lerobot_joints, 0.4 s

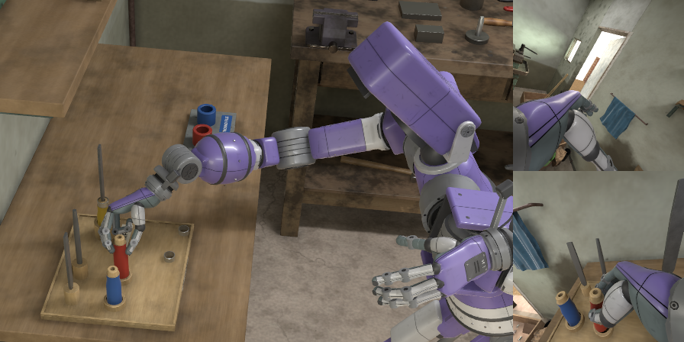R joints 87 17 -49 64 -126 47 -127, 717 2 102, 8 69 -72, 99 -12 0, 21, tips 15 29 124, 24 63 125, 7 66 125, -10 40 60. L joints 123 147 -36 141 112 -56 94, 249 380 456, 84 -38 -38, -44 -89 -7, 96, tips 15 12 123, 21 -106 124, 4 -106 125, -13 -107 122. Torso joints 421. Base. Camera 523 1239 1291, -5 -79 -61, -100 2 6
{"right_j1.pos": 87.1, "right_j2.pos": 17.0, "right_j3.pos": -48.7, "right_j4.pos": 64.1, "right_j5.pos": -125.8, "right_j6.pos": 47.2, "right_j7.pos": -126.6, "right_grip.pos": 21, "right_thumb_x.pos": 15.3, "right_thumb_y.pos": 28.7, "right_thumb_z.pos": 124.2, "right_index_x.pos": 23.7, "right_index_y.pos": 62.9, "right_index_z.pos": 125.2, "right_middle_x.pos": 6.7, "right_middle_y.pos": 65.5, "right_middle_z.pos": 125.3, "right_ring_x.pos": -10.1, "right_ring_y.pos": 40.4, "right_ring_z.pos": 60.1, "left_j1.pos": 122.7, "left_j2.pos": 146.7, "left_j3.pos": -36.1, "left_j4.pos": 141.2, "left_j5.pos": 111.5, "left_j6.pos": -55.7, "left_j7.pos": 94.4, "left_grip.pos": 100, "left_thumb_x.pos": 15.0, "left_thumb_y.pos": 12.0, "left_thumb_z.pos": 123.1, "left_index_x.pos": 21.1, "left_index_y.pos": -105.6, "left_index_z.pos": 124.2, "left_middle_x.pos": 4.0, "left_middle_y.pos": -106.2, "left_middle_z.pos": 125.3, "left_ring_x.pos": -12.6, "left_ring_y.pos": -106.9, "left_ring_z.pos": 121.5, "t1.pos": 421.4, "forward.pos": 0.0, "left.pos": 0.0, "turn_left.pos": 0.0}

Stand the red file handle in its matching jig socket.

{"right_j1.pos": 89.7, "right_j2.pos": 24.9, "right_j3.pos": -46.6, "right_j4.pos": 75.2, "right_j5.pos": -124.2, "right_j6.pos": 55.4, "right_j7.pos": -121.1, "right_grip.pos": 6, "right_thumb_x.pos": 16.3, "right_thumb_y.pos": 44.2, "right_thumb_z.pos": 119.3, "right_index_x.pos": 22.6, "right_index_y.pos": 55.8, "right_index_z.pos": 123.1, "right_middle_x.pos": 6.2, "right_middle_y.pos": 57.6, "right_middle_z.pos": 122.4, "right_ring_x.pos": -10.1, "right_ring_y.pos": 41.7, "right_ring_z.pos": 56.6, "left_j1.pos": 122.7, "left_j2.pos": 146.7, "left_j3.pos": -36.0, "left_j4.pos": 141.2, "left_j5.pos": 111.6, "left_j6.pos": -55.7, "left_j7.pos": 94.4, "left_grip.pos": 100, "left_thumb_x.pos": 15.0, "left_thumb_y.pos": 12.0, "left_thumb_z.pos": 123.1, "left_index_x.pos": 21.1, "left_index_y.pos": -105.6, "left_index_z.pos": 124.2, "left_middle_x.pos": 4.0, "left_middle_y.pos": -106.2, "left_middle_z.pos": 125.3, "left_ring_x.pos": -12.6, "left_ring_y.pos": -106.9, "left_ring_z.pos": 121.5, "t1.pos": 421.5, "forward.pos": 0.1, "left.pos": -0.1, "turn_left.pos": 0.0}
